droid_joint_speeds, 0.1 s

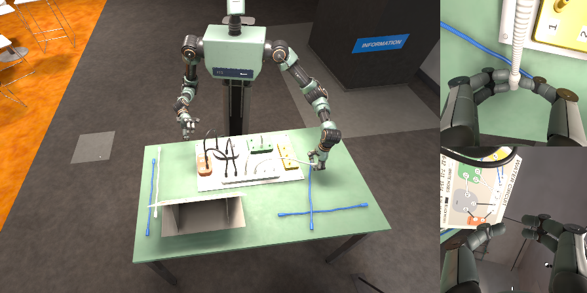R joints -14 11 129 51 -31 -59, 532 -161 285, 90 44 -1, -17 36 92, 23, tips 0 -20 129, 12 19 131, -12 20 131. L joints 10 47 84 52 -93 20, 468 497 71, 6 -10 -99, -91 -41 -2, 10, tips 0 15 129, 12 -13 130, -12 -13 131. Torso joints 750. Base. Camera 1272 162 1188, -61 -14 -78, -17 98 -4

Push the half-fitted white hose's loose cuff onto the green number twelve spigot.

[0.00, 0.00, 0.00, 0.00, 0.00, 0.00, 0.82, 0.000, 0.000, 0.000, 0.000, 0.000, 0.000, 0.000, 0.000, 0.000, -0.38, 0.17, 0.64, -0.22, 0.24, 1.08, 1.00, 0.000, 0.000, 0.000, 0.000, 0.000, 0.000, 0.000, 0.000, 0.000, 0.000, 0.000, 0.000, 0.00]
